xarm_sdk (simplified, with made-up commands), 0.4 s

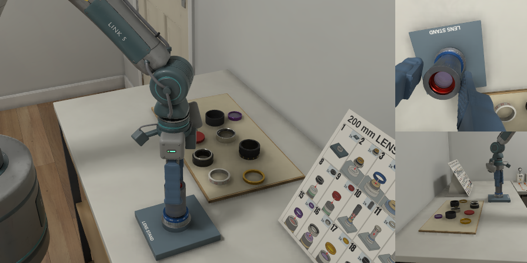R 448 -268 114, 0 0 -100, 43 90 0, 53. Base. Camera 172 -1038 757, 33 78 -53, 92 -40 0
arm.set_servo_cartesian([447.8, -268.0, 113.6, -179.9, -0.3, 154.6])
arm.set_gripper_position(504)
base.move(0.0, 0.0, 0.0)

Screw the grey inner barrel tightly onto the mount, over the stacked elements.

arm.set_servo_cartesian([426.6, -268.7, 113.5, -180.3, 0.2, 205.7])
base.move(0.2, -0.1, 0.0)
